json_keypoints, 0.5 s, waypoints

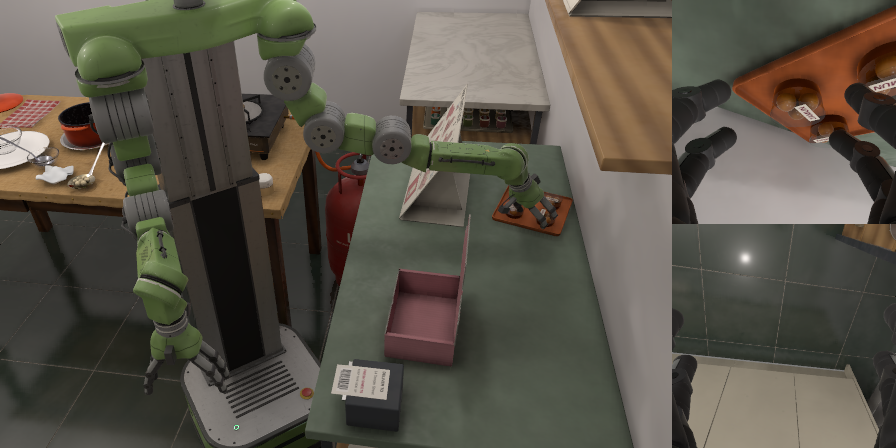R 482 -265 129, 5 -2 -100, 50 87 1, 126, tips 19 -74 146, 18 74 147, -18 74 146, -18 -74 147. L 383 788 71, 1 53 -85, -100 2 0, 74, tips 19 47 147, 18 -43 147, -18 -43 147, -18 42 147. Base. Camera 1316 -349 1098, -70 37 -61, 49 87 -4
{"right": {"points": [475.7, -262.2, 248.4, 445.5, -328.1, 128.0, 518.0, -201.2, 129.1], "thumb": [18.6, -73.9, 146.3], "index": [18.4, 73.9, 146.6], "middle": [-18.4, 73.9, 146.4], "ring": [-18.4, -74.1, 146.6]}, "left": {"points": [381.9, 723.7, 172.7, 336.2, 788.8, 71.3, 430.4, 786.8, 71.3], "thumb": [18.5, 47.4, 146.8], "index": [18.4, -42.9, 146.7], "middle": [-18.4, -42.7, 146.7], "ring": [-18.4, 42.1, 146.5]}, "base": [0.0, 0.0, 0.000]}

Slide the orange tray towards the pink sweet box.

{"right": {"points": [475.6, -263.2, 248.3, 445.5, -328.7, 127.8, 517.8, -202.2, 129.1], "thumb": [18.6, -74.1, 146.5], "index": [18.4, 74.2, 146.4], "middle": [-18.4, 74.3, 146.0], "ring": [-18.4, -74.3, 146.3]}, "left": {"points": [378.8, 726.4, 166.1, 334.8, 792.6, 65.1, 426.9, 790.4, 65.5], "thumb": [18.5, 43.8, 146.8], "index": [18.4, -44.9, 146.9], "middle": [-18.4, -44.7, 146.8], "ring": [-18.4, 43.9, 146.7]}, "base": [-0.1, 0.1, 0.000]}
